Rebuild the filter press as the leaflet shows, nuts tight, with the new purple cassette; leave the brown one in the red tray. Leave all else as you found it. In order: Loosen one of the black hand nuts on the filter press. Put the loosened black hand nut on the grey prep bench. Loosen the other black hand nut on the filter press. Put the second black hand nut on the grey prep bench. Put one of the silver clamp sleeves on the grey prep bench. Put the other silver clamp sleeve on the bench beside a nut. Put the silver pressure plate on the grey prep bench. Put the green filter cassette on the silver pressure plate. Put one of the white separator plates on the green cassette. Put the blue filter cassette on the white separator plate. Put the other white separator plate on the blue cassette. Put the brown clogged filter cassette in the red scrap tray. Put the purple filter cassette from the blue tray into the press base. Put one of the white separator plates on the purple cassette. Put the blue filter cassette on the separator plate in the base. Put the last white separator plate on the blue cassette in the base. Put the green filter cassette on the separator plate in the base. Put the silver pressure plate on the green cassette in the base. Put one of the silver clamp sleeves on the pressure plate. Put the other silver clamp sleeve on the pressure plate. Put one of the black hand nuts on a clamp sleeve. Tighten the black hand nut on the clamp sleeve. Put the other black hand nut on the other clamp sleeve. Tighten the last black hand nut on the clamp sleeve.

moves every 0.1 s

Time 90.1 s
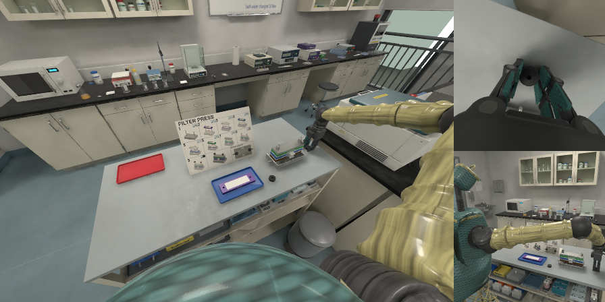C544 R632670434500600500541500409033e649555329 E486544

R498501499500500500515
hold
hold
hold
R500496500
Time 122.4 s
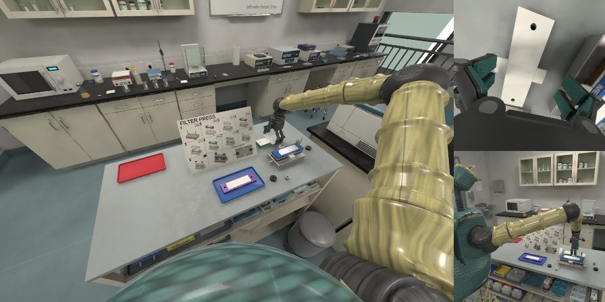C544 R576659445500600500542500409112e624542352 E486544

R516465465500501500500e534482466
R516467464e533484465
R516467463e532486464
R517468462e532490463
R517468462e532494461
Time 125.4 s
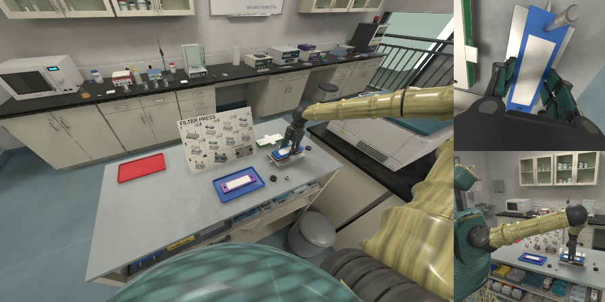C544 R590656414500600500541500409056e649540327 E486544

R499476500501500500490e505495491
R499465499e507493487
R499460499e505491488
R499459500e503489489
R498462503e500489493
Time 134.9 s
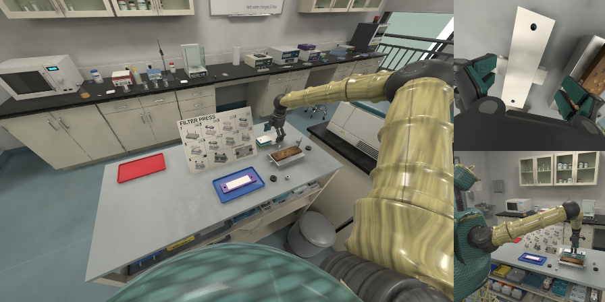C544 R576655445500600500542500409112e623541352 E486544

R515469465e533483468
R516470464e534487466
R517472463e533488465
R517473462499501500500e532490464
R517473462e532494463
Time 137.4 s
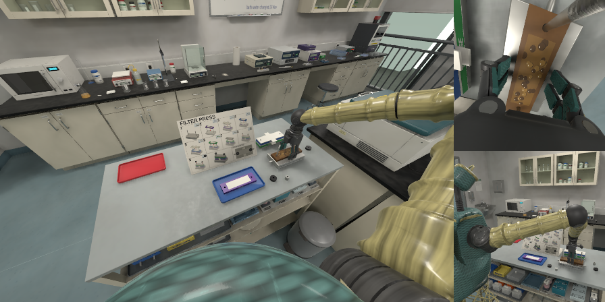C544 R590661414500600500541500409076e648541329 E486544

R499499500
hold
hold
R500499500500500500460
R500499499500500500460
R499499499500500500460
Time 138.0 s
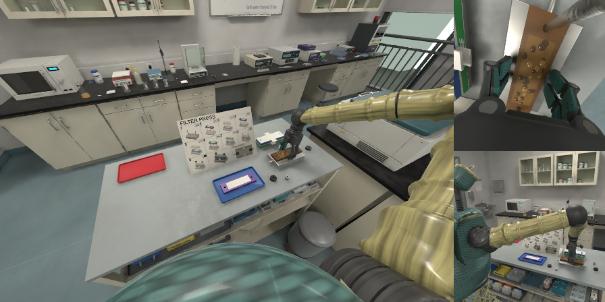C544 R590661414499600500541500409062e648541329 E486544

R499500500500500500460
R499500500500500499490
R499500500500500499490
R500495500500500500490
R500485500e504498494
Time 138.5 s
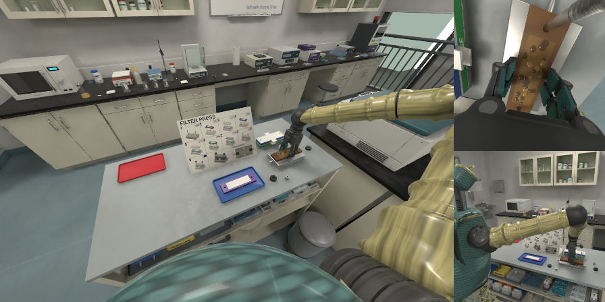C544 R590661414499600500541500409056e648541329 E486544

R499474499e505494491
R499466499e505491489
R499463500e504490489
R499463500e504490489
R499464500e503490490
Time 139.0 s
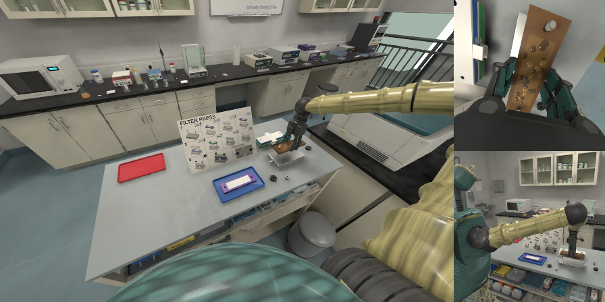C544 R590644414499600500541500409056e651537323 E486544

R499464500e502490491
R491465497e499488493
R475468491e494484498
R461475486e487481505
R452484483e482480510
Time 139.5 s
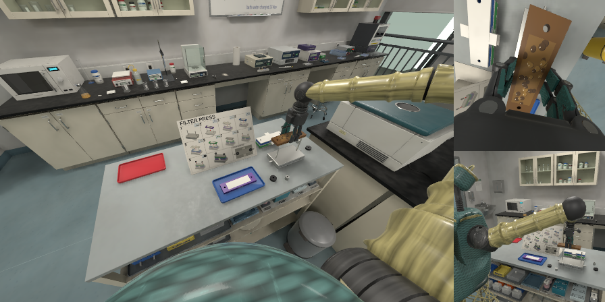C544 R581627411500600500541500409056e649529320 E486544

R447490482e479481513
R447494482e477482515
R447496482e474482517
R447498482e472483518
R446498483e469483519
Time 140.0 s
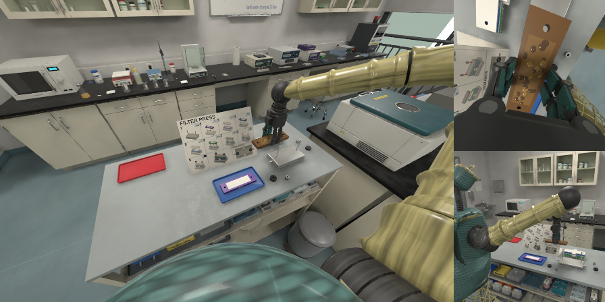C544 R553624402500600500541500409056e636519329 E486544

R446499483e467484519
R447501483e465485520
R447502483500501501500e463487520
R447502484e461488520
R446502484e459489520
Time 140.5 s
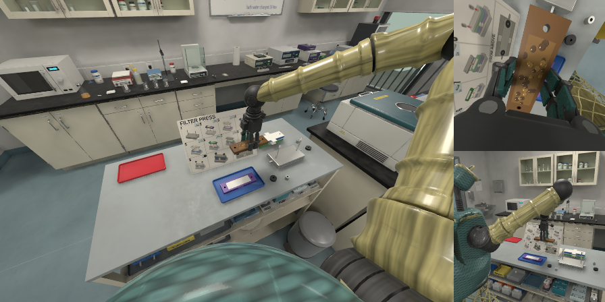C544 R525625393500600500540500408056e616510340 E486544

R446503484e457490519
R446503485e455491518
R446504486e455493517
R446504486e453495517
R446505486e451497516
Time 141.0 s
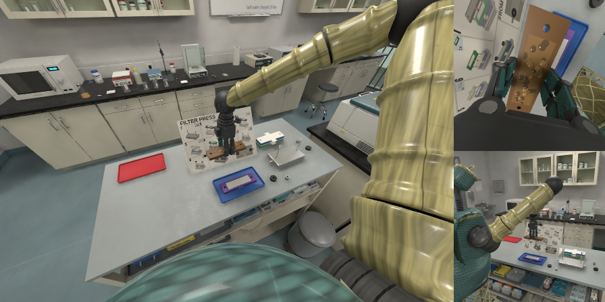C544 R496627385500600500540500408056e591505349 E486544

R445505487e450498514
R445506488e450500513
R446506488e450502511
R446507489e449503510
R445507490e449506509
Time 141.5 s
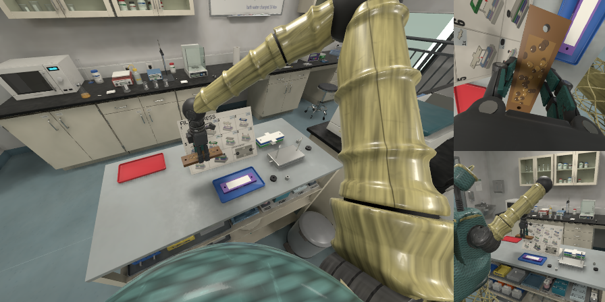C544 R468631379500600500540500408056e564505356 E486544

R445508491e449508507
R445509491e450510506
R446509493e450512505
R445510494e450514504
R445512496e451517503
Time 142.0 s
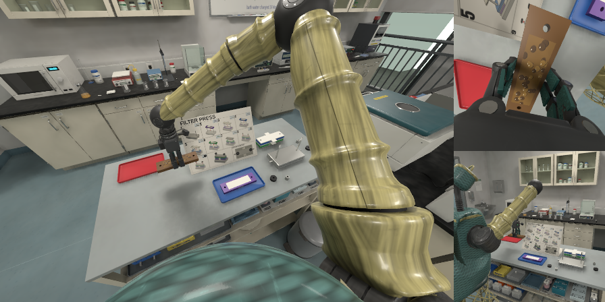C544 R438636375500600499540499408056e536510359 E486544

R446512498501501500500e452519502
R447514502
R447515505
R449518511
R453521519
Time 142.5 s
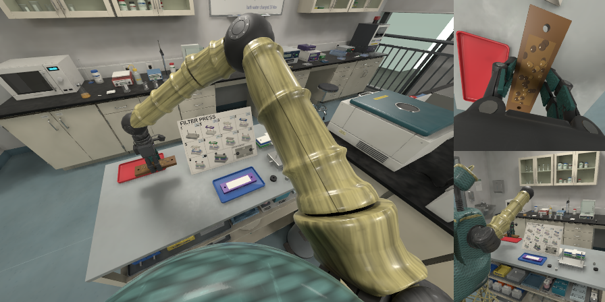C544 R410644376501600500539499408056e511523360 E486544

R464520525e472536506
R478517526e485530507
R490511520e493518504
R498504510e498507502
R500500503e501500500
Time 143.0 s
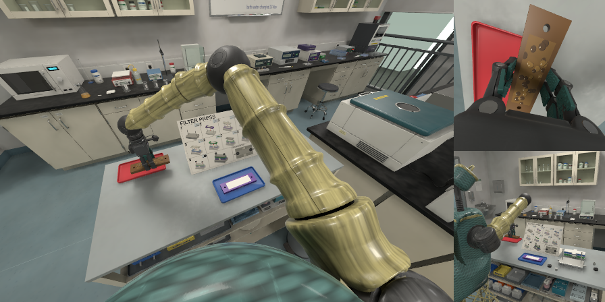C544 R399652386500600500539500408056e502536362 E486544

Re501499500
hold
R496500502
R488503505
R478507509
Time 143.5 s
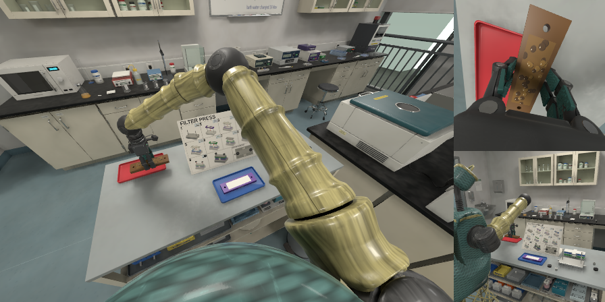C544 R397652388500600500539500408056e499538362 E486544

R468512513
R462516515500499501500
R461519515
R468522513
R479526509
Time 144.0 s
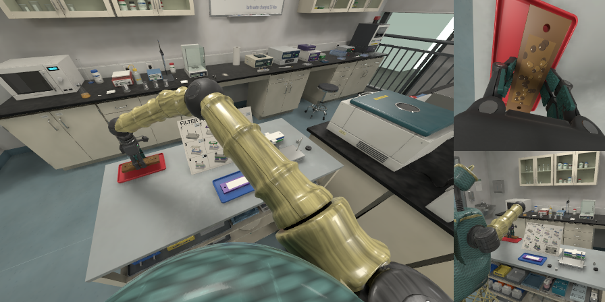C544 R379661395500600499540499408056e483556358 E486544

R489525504
R496518501e496516500
R500509501
hold
R501501500
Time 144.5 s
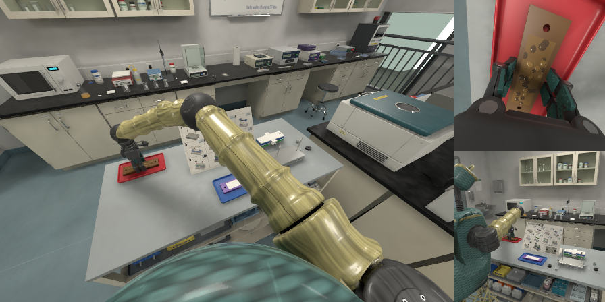C544 R376669396499600500540500408056e480563358 E486544

hold
hold
R500501500500500499520
hold
hold
hold
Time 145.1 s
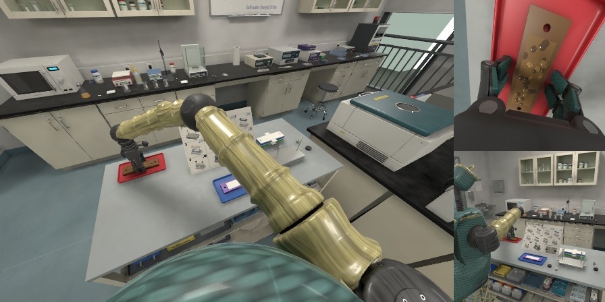C544 R376670396500600500540500408076e480564357 E486544

hold
hold
R500494500
R500482500
R502467499
R505456499
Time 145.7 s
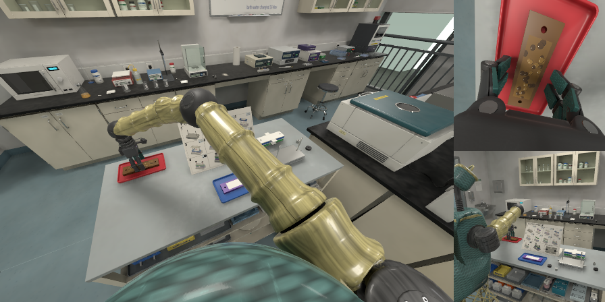C544 R377662396500600500540500408076e481558357 E486544

R510450498e518464502
R515448497e524463504
R523451495
R531456494
R538463492
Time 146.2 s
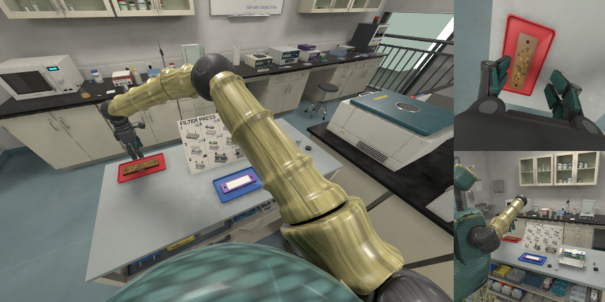C544 R387637394500600501540501408076e494537359 E486544

R544470491
R549478490e548467505
R552485489499500500500e549472505
R553491489e548475504
R554495489e547478502
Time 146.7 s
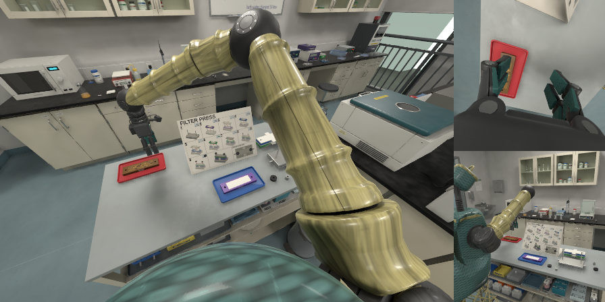C544 R412626389499600501540501408076e519518360 E486544

R554500488e546481501
R554504488e545485500
R554507489e543488500
R553509489e543490499
R553511489e541491498
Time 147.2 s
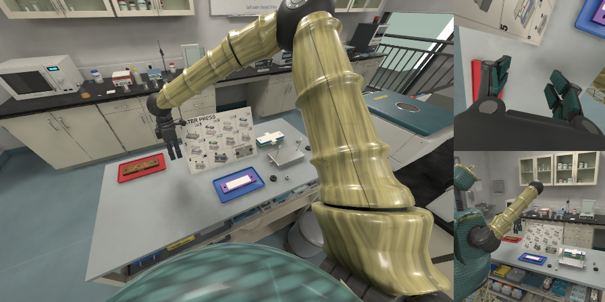C544 R441628382499600500540501408076e543510360 E486544

R553512489e541493497
R553514489e540495497
R552515489e539496496
R551516489e537498496
R550517489e536499495
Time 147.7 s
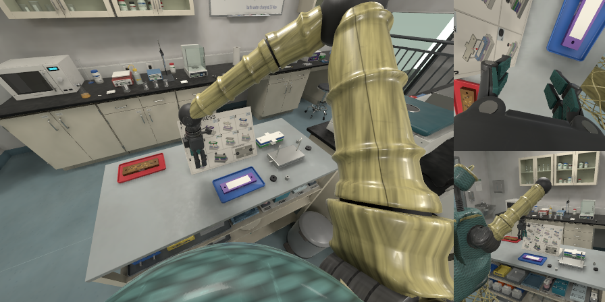C544 R469635376499600500540500408076e564507357 E486544

R550517489e536500494
R550518489e535502494
R550520489e535503494
R549520490e534504494
R548521490e533505493
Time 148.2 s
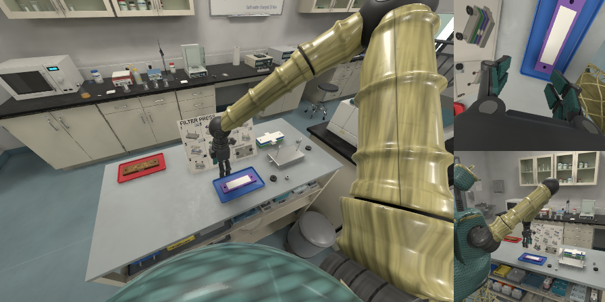C544 R496646371499600500540500408076e584508354 E486544

R548522489e532506493
R543520490e528506494
R534515493e522505495
R520510496e513504497
R508504498
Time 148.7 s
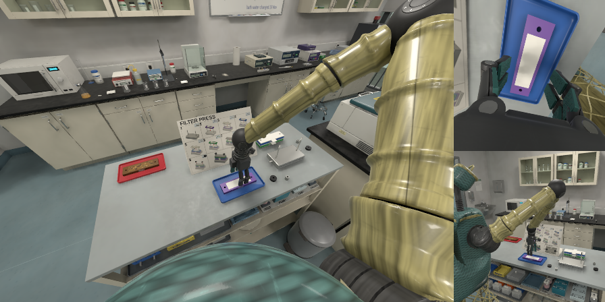C544 R516655366499600500540500408076e598511351 E486544

hold
hold
hold
R498507503
R496515505500499500500
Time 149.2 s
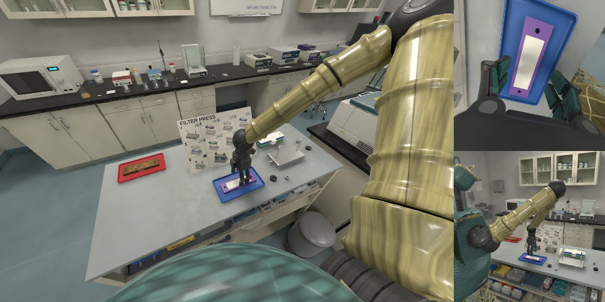C544 R516656367500600500540500408076e597511351 E486544

R496523504
R498526501e488515514
R500523500e491514512
R501517499e493509508
R500509499e496504504
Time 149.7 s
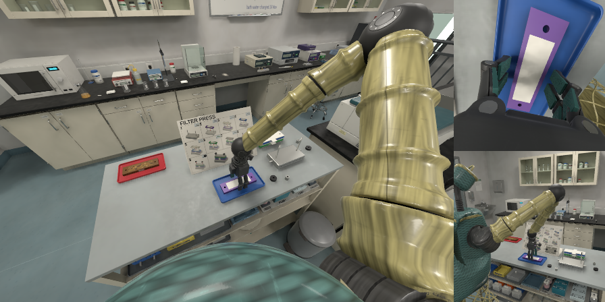C544 R515668368500600500541500409076e591518358 E486544

Re499501501
R499500500
hold
hold
hold
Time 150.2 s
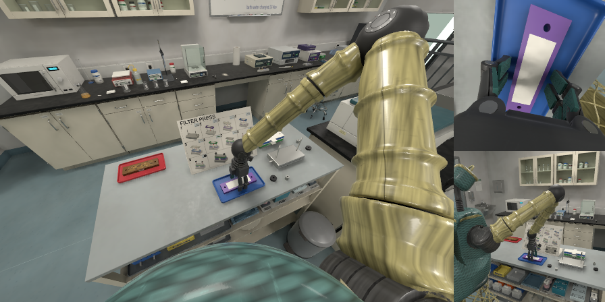C544 R515669368500600500541500409076e591518358 E486544

R500499500500500500460
R500499500500500500460
R500500500500500500460
R499500500500500500460
R499500500500500500490
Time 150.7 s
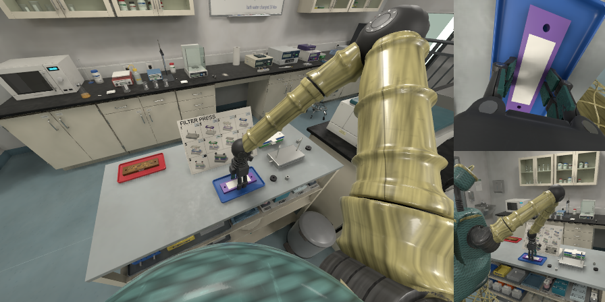C544 R515669368500600500541500409056e591518358 E486544

R500500500500500500490
R500493499500500500490
R500482499
R505468502e520485483
R513457506e534483475
